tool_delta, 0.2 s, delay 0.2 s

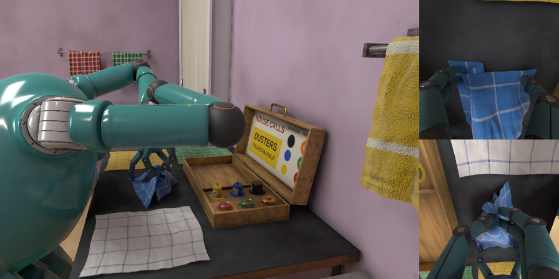R -140 316 832, 0 100 0, -97 0 -26, 0, tips 0 4 144, 12 23 146, -12 19 145. L -208 395 986, -3 100 -1, 96 3 28, 109, tips 0 64 145, 12 -62 147, -12 -62 147. Base. Camera 413, 0 25 97, 100 -2 0

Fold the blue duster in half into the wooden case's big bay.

R501495487500500500499t500501500i500500500m500499500 L500498502502500500485t500494501i500500500m500500500 B500500500
